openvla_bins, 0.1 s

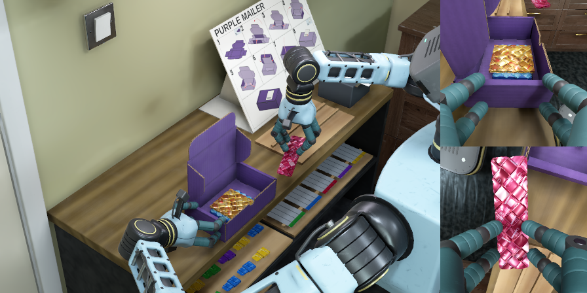R 178 -5 1615, 0 79 62, -92 -24 30, 19, tips 18 -19 129, 19 16 129, -19 23 131, -19 -24 131. L -34 163 1483, 56 -9 83, 79 38 -49, 60, tips 19 38 131, 19 -38 131, -19 -38 131, -19 38 131. Base. Camera 1879, 1 -80 -61

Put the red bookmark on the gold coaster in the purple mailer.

117 139 116 128 138 136 8 128 128 128 128 128 128 128 128 128 128 128 128 128 128 128 128 128 128 151 128 128 128 128 128 128 128 128 128 128 128 128 128 128 128
